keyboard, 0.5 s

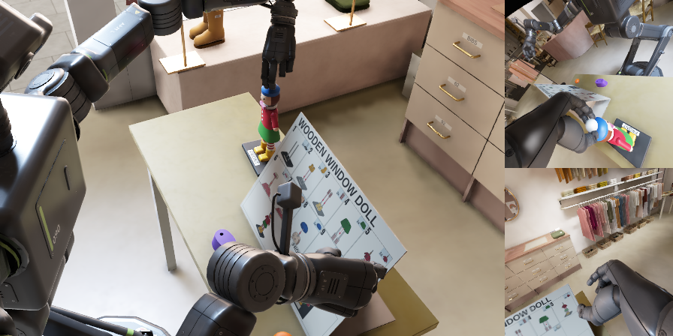R 155 607 433, 30 65 70, 92 0 -39, 24, tips 15 20 124, 15 74 125, 6 43 74, -10 40 66, -21 39 60. L 55 714 1054, 1 100 0, 19 0 98, 19, tips 15 -29 124, 23 -64 125, 7 -63 124, -10 -43 56, -22 -42 51. Base. Camera 982, 1 70 72, 100 -1 0

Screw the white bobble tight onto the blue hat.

L> a1 e17 x15
